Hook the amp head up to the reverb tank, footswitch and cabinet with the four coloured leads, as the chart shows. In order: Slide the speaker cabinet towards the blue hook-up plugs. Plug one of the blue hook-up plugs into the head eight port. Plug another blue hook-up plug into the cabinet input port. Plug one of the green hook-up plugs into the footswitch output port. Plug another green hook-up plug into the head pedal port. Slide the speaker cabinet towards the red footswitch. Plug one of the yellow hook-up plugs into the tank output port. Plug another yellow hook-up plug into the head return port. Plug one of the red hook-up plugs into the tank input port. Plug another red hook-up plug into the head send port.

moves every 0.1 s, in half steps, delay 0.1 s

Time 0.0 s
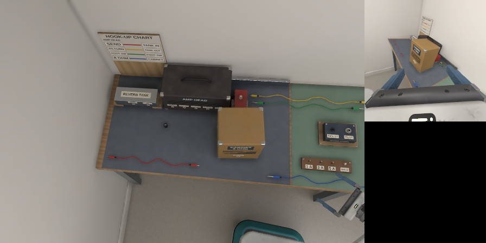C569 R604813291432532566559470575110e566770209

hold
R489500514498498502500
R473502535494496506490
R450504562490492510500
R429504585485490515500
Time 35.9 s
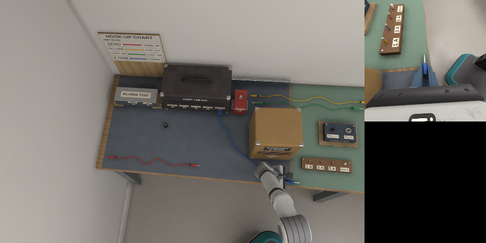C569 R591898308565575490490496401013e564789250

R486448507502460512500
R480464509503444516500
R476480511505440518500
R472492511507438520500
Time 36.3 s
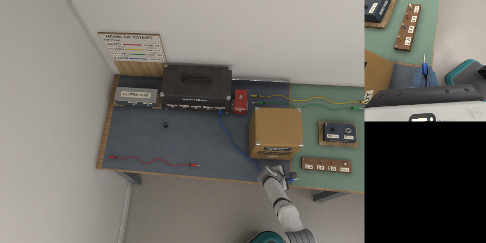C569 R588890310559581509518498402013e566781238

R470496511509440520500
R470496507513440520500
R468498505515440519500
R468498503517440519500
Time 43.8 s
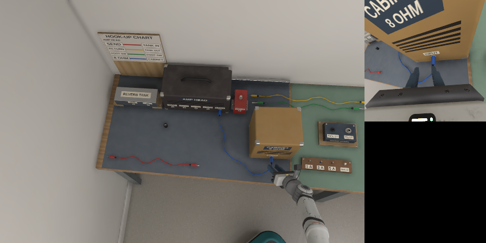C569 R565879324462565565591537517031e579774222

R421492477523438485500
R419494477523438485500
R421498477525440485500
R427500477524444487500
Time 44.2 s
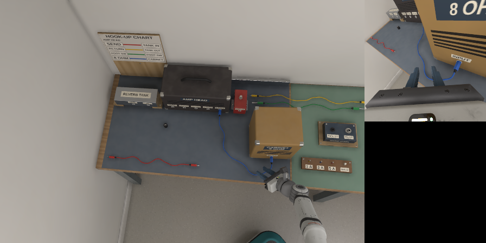C569 R550877319443561555579521558031e578774223

R437502480520450489500
R450500486516460493500
R464500489512472494500
R480500493506486498500
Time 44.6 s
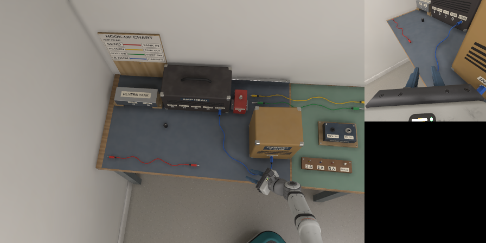C569 R537878315431559542555505584031e576776226

R492500498502494500500
hold
R502500500500500500500
hold
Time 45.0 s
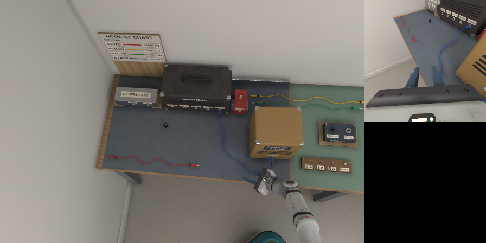C569 R534878314429559538549502587031e575776227

R500496500
R500490502e500492500
R500482500e500482500
R502472500e500470502
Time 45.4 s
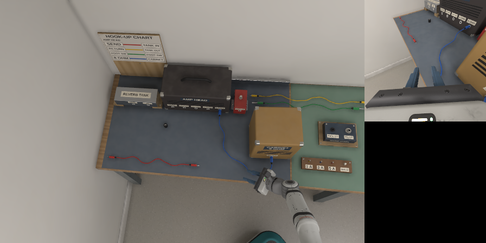C569 R534877314429559538549502587031e575776227

R502464500e500462500
R500452500e500456496
R500444500e498452492
R500446500e500452494
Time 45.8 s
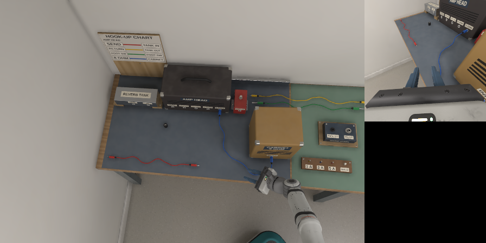C569 R535870314429559539549502587031e575769227

R500454500e500454498
R500458500e500456500
R500456500e500456500
R500454500e500454498
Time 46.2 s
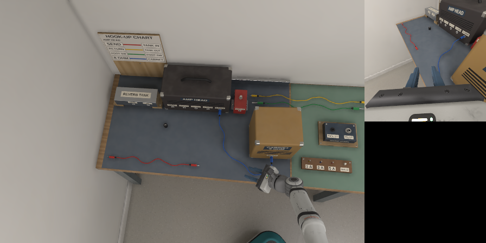C569 R535860314429559539549502587031e575759226

R500456500e500456500
R500458500e500456502
R500456500e500456502
R500456500e500454502
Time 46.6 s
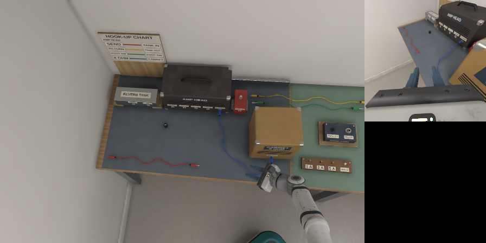C569 R535851314429559539549502587031e575751226

R500454500e500454500
R500454500e500454498
R500454500e500456498
R500458500e500456500
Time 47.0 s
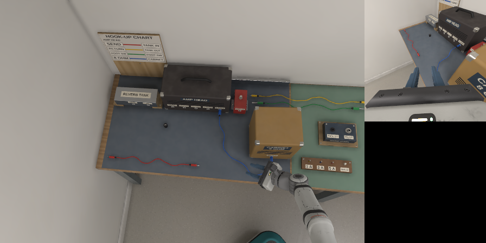C569 R535842314429559539549502587031e575742226

R500456500e500456500
R500456500e500456500
R500456500e500456500
R500456500e500456500
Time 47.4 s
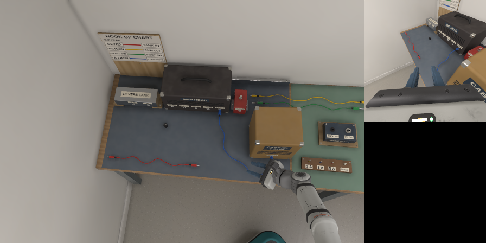C569 R535833314429559539549502587031e575733226

R500458500e500456500
R500456500e500456500
R500456500e500456500
R500456500e500456500
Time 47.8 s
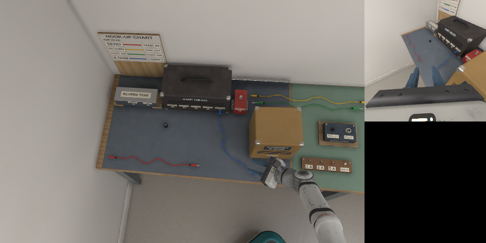C569 R535824314429559539549502587031e575724226

R500458500e500456500
R500462500e500458504
R500470500e500460510
R500480500e500470508
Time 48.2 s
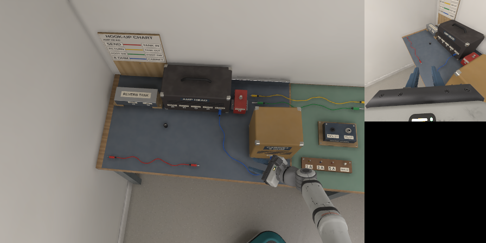C569 R535816314429559539549502587031e575716226

R500490500
hold
hold
hold
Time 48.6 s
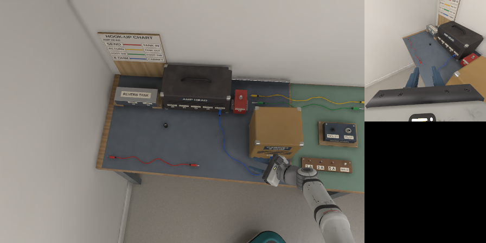C569 R535814314429559538549502587031e575712228

hold
hold
B503500500
B511500499
B520500497
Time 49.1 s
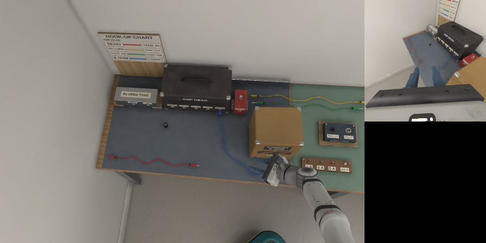C569 R534813315429559539549502587031e575712228

B529500495
B537500493
B543499490
B548499488
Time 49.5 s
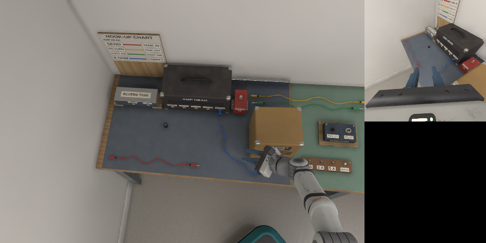C569 R527813325429559539549502587031e569712236

B551499488
B552499488
B550499489
B547498490
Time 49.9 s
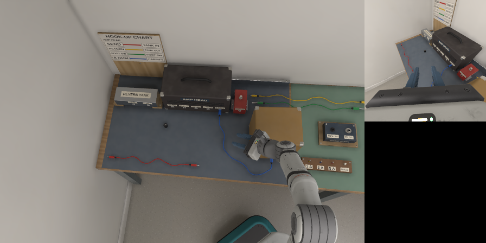C569 R518813342430559540551502586031e558712252

B542498491
B536498493
B527498497
B518497500
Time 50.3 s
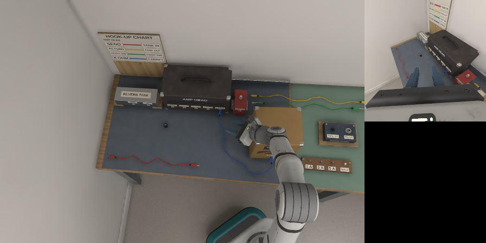C569 R512814356431559542553502585031e549712266

B508497501
B505497496
B506497484
R500500500 B511497468
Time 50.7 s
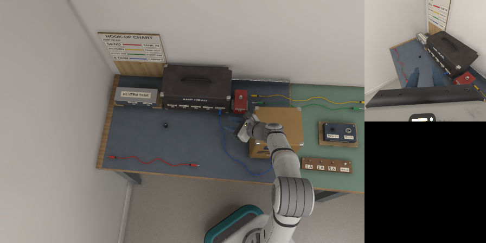C569 R511813359431559543554502584031e547712270

R502502504 B516497451
B520496436
B524495424
R502502502 B527495416
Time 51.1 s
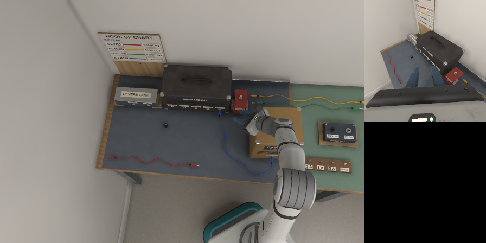C569 R525813369437559551563502577031e549712275

B530495411
R502500500 B531494410
B530494411
B528493411
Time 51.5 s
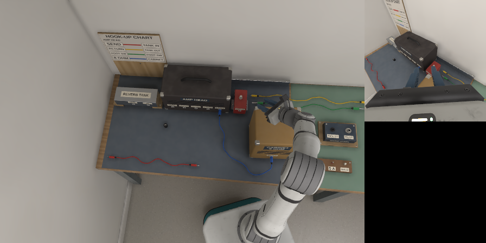C569 R553814382450559563579502561031e555712285

B527490419
B524489427
B519489436
B515487452
